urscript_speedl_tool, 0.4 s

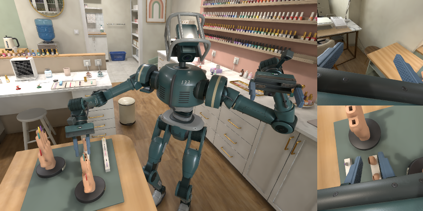R -303 534 580, 21 80 -57, -94 0 -34, 34. L 350 208 470, -36 23 -91, -93 2 37, 110. Base. Camera 652, 2 46 89, 100 -3 0

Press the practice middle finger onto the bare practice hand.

speedl(in_tool([-0.040, 0.003, 0.052, 0.00, 0.00, 0.00]), a=5) # right
rq_move(175) # right
speedl(in_tool([0.000, 0.000, 0.000, 0.00, 0.00, 0.00]), a=5) # left
rq_move(0) # left
set_base([0.000, 0.000, 0.000])
